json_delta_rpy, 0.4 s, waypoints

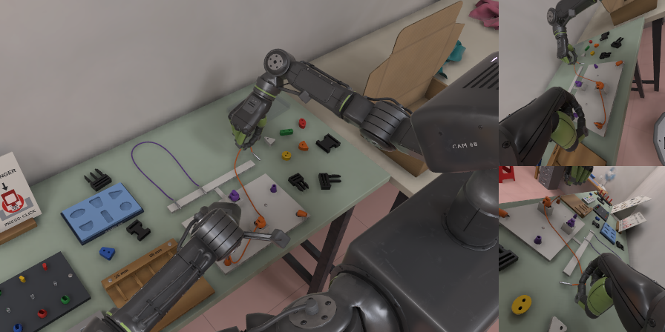R 578 -135 26, -4 3 -100, -10 99 3, 0, tips 18 39 106, 19 51 107, 7 45 63, -10 43 56, -22 41 51. L 353 107 83, 3 -3 -100, -74 67 -4, 0, tips 17 -40 106, 19 -52 107, 7 -44 68, -10 -42 61, -22 -40 55. Base. Camera -50 461 901, 48 -47 -74, -63 -77 8

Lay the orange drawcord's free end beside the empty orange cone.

{"right": {"position": {"x": -0.2, "y": 0.0, "z": 66.0}, "rotation": {"roll": 0.1, "pitch": 0.0, "yaw": 0.0}, "thumb": {"thumb_x": 1.0, "thumb_y": 6.7, "thumb_z": -3.3}, "index": {"index_x": 1.0, "index_y": -5.8, "index_z": -3.7}, "middle": {"middle_x": 0.0, "middle_y": -0.3, "middle_z": 0.1}, "ring": {"ring_x": -0.1, "ring_y": 0.2, "ring_z": -0.3}, "little": {"little_x": 0.7, "little_y": -0.9, "little_z": 0.7}}, "left": {"position": {"x": 0.1, "y": 0.1, "z": -0.1}, "thumb": {"thumb_x": 1.0, "thumb_y": -0.9, "thumb_z": -1.0}, "index": {"index_x": 0.6, "index_y": 1.9, "index_z": -0.8}, "middle": {"middle_x": 0.0, "middle_y": 0.1, "middle_z": -0.7}, "ring": {"ring_x": 0.0, "ring_y": 0.0, "ring_z": 0.2}, "little": {"little_x": 0.8, "little_y": -0.3, "little_z": -0.8}}, "base": {"forward": 0.0, "left": 0.2, "turn_left": 0.0}}
